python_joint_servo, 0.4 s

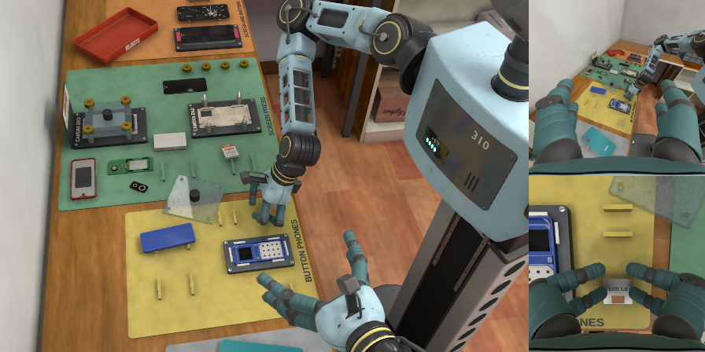R joints 30 73 -77 132 -156 69 1, 342 -266 11, 34 -10 -94, -30 -95 -1, 22, tips 19 -20 109, 19 18 110, -19 23 110, -19 -20 110. L joints 44 38 -17 101 -64 83 -128, 467 99 406, -4 -96 -28, -99 0 13, 112, tips 19 66 131, 19 -66 131, -19 -66 131, -19 66 131. Torso joints 785. Base. Camera 745 418 1087, -33 -55 -76, -88 46 5
right.servo_j([0.519, 1.266, -1.336, 2.303, -2.728, 1.197, 0.011])
right.gripper.move(0.022)
right.move_thumb(0.019, -0.020, 0.109)
right.move_index(0.019, 0.018, 0.110)
right.move_middle(-0.019, 0.023, 0.110)
right.move_ring(-0.019, -0.020, 0.110)
left.servo_j([0.764, 0.660, -0.292, 1.759, -1.116, 1.451, -2.233])
left.gripper.move(0.112)
left.move_thumb(0.019, 0.066, 0.131)
left.move_index(0.019, -0.066, 0.131)
left.move_middle(-0.019, -0.066, 0.131)
left.move_ring(-0.019, 0.066, 0.131)
torso.move(0.785)
base.move(0.000, 0.000, 0.000)

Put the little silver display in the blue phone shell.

right.servo_j([0.522, 1.271, -1.333, 2.312, -2.724, 1.203, 0.011])
right.gripper.move(0.017)
right.move_thumb(0.019, -0.019, 0.108)
right.move_index(0.019, 0.015, 0.107)
right.move_middle(-0.019, 0.018, 0.107)
right.move_ring(-0.019, -0.016, 0.107)
